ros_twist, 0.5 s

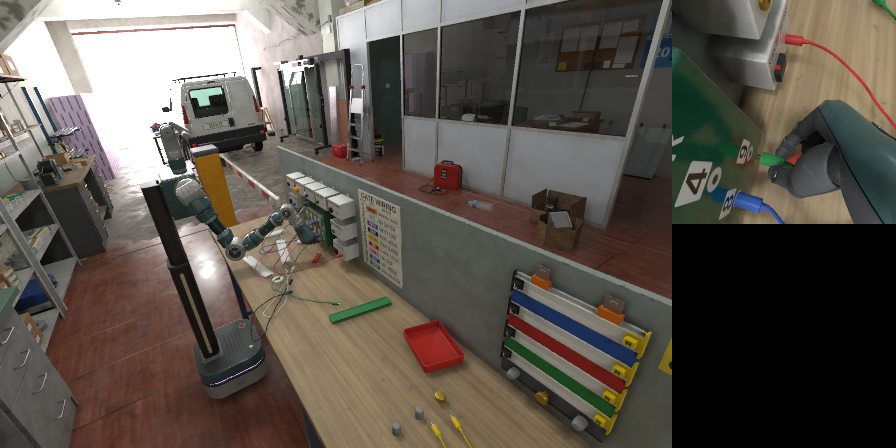R 569 -377 962, 56 31 -77, -4 -92 -40, 3, tips 15 34 125, 16 59 126, 7 45 62, -10 43 56, -22 41 51. Base. Camera 12 -1770 1763, 39 81 -44, 87 -48 -11

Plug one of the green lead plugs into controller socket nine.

twist: {linear: {x: 0.015, y: 0.000, z: 0.000}, angular: {x: 0.00, y: 0.00, z: 0.00}}
gripper: {position: 0.000}
thumb: {thumb_x: 0.000, thumb_y: 0.000, thumb_z: 0.000}
index: {index_x: 0.000, index_y: 0.000, index_z: 0.000}
middle: {middle_x: 0.000, middle_y: 0.000, middle_z: 0.000}
ring: {ring_x: 0.000, ring_y: 0.000, ring_z: 0.000}
little: {little_x: 0.000, little_y: 0.000, little_z: 0.000}
cmd_vel: {linear: {x: 0.000, y: 0.000}, angular: {z: 0.000}}
